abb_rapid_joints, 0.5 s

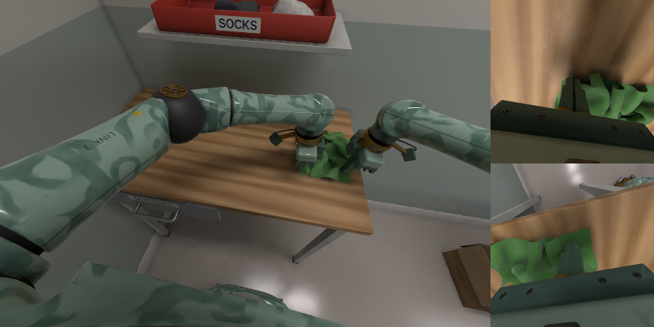R joints 85 43 -91 87 111 -87 -21, 539 -226 821, -1 13 -99, -100 -1 1, 0. L joints 89 -7 -99 58 112 -86 0, 523 -91 823, 0 -11 -99, 100 0 0, 2. Torso joints 276. Base. Head 11 54. Camera 163 14 1301, 57 12 -81, 20 -98 0
T_ROB_R: MoveAbsJ [84.9,43.0,-90.7,87.2,111.0,-87.4,-21.0], vmax, fine, tool0;
T_ROB_R: g_MoveTo 0.0;
T_ROB_L: MoveAbsJ [89.1,-6.6,-98.6,58.0,112.4,-86.1,0.5], vmax, fine, tool0;
T_ROB_L: g_MoveTo 1.6;
Set_torso [276.1];
Set_base [0.0,0.0,0.0];
Set_head [11.4,54.4];

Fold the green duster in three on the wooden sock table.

T_ROB_R: MoveAbsJ [84.6,42.8,-90.7,86.9,110.6,-87.1,-21.2], vmax, fine, tool0;
T_ROB_L: MoveAbsJ [88.9,-6.9,-98.6,57.6,112.3,-86.0,0.2], vmax, fine, tool0;
T_ROB_L: g_MoveTo 4.3;
Set_base [0.1,0.0,0.0];
